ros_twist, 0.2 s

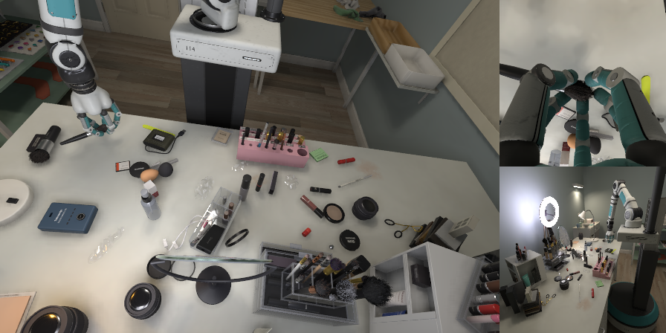R 311 -314 69, 0 1 -100, -6 100 1, 28, tips 0 -24 147, 18 -6 146, 14 19 148, -12 16 146, -23 -6 147. Base. Camera 836 111 661, -60 8 -80, -6 99 14

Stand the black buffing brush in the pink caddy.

twist: {linear: {x: 0.043, y: 0.008, z: 0.032}, angular: {x: 0.01, y: 0.12, z: 0.31}}
gripper: {position: 0.014}
thumb: {thumb_x: 0.000, thumb_y: 0.000, thumb_z: 0.000}
index: {index_x: 0.000, index_y: 0.000, index_z: 0.000}
middle: {middle_x: 0.000, middle_y: 0.000, middle_z: 0.000}
ring: {ring_x: 0.000, ring_y: 0.000, ring_z: 0.000}
little: {little_x: 0.000, little_y: 0.000, little_z: 0.000}
cmd_vel: {linear: {x: 0.000, y: 0.000}, angular: {z: 0.00}}
